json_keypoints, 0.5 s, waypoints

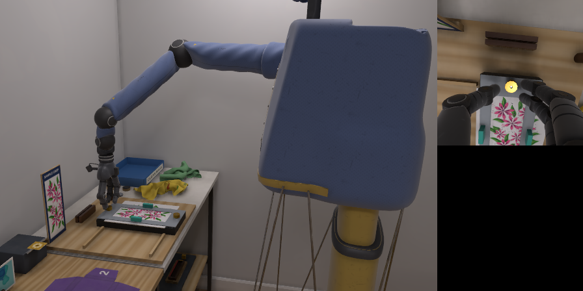R 839 -95 97, 1 1 -100, 15 -99 -1, 39, tips 0 -31 176, 15 30 178, -15 30 178. Base. Camera -33 1207 778, 28 -92 -27, -95 -30 2
{"arm": {"points": [838.3, -96.0, 217.1, 834.9, -66.2, 97.3, 843.5, -124.1, 97.0], "thumb": [0.0, -31.3, 176.5], "index": [15.2, 29.9, 177.8], "middle": [-15.2, 29.6, 178.3]}, "base": [0.0, 0.0, 0.000]}

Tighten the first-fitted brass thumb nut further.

{"arm": {"points": [839.3, -94.1, 198.9, 836.8, -71.1, 79.1, 843.5, -115.6, 78.8], "thumb": [0.0, -28.2, 176.3], "index": [15.2, 26.7, 177.9], "middle": [-15.2, 26.2, 177.6]}, "base": [-0.1, -0.1, 0.000]}
